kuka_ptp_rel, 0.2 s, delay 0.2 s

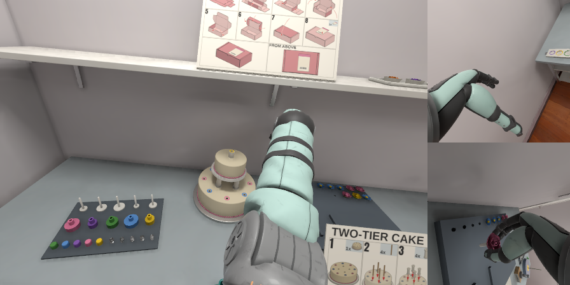R joints 23 109 -106 45 148 -67 80, -33 -846 178, -26 23 -94, -66 -75 0, 29, tips 13 17 105, 20 58 105, 5 60 105. L joints 15 130 17 98 147 -85 47, 412 364 506, 0 0 -100, -100 0 0, 81, tips 13 10 103, 18 -89 104, 3 -90 105. Torso joints 281. Base. Head -66 27. Camera 80 -86 616, 32 -81 -48, -91 -41 8

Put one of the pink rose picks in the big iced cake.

R: PTP_REL {A1 -0.53, A2 -0.51, A3 -0.41, A4 -0.82, A5 1.31, A6 0.20, A7 -0.92}
R: GRIP(14.8)
L: PTP_REL {A1 0.79, A2 -0.04, A3 -0.17, A4 0.46, A5 0.04, A6 -0.38, A7 0.56}
SET_base({forward 24.9, left 10.0, turn_left 2.91})
